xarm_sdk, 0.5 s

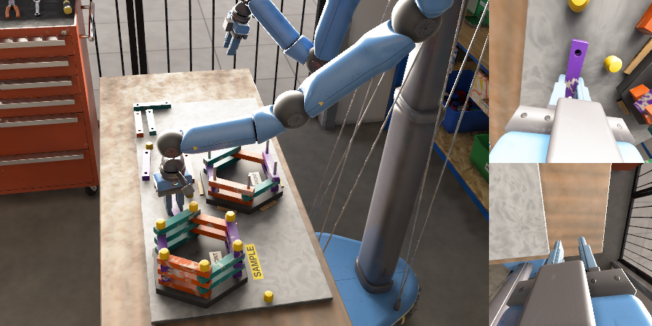R 397 -438 1065, 24 -16 -96, 15 -97 20, 32. L 658 182 906, 0 0 -100, -98 -19 0, 21. Base. Camera 743 1385 2020, -18 -76 -62, -98 19 4
right.set_servo_cartesian([397.2, -438.3, 1065.2, 168.3, -11.8, 11.3])
right.set_gripper_position(289)
left.set_servo_cartesian([658.0, 181.7, 906.1, 179.9, 0.1, -79.0])
left.set_gripper_position(193)
base.move(0.0, 0.0, 0.0)

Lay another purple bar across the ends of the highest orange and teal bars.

right.set_servo_cartesian([397.2, -438.3, 1065.1, 168.3, -11.8, 11.3])
left.set_servo_cartesian([656.5, 179.7, 934.1, 179.9, 0.1, -79.0])
left.set_gripper_position(0)
base.move(-0.1, 0.2, 0.0)
